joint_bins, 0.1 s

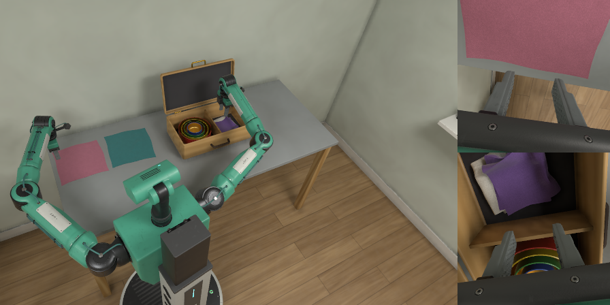R joints 126 76 -107 74 -87 109 -83, 523 -669 983, 2 0 -100, -99 16 -2, 46. L joints 102 22 -95 55 100 -96 -64, 761 195 914, 0 0 -100, -99 13 0, 47. Torso joints 440. Base. Camera -577 311 2293, 48 -46 -75, -60 -79 11

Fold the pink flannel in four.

127 128 129 131 129 128 132 106 128 128 128 128 128 128 128 108 128 128 128 128
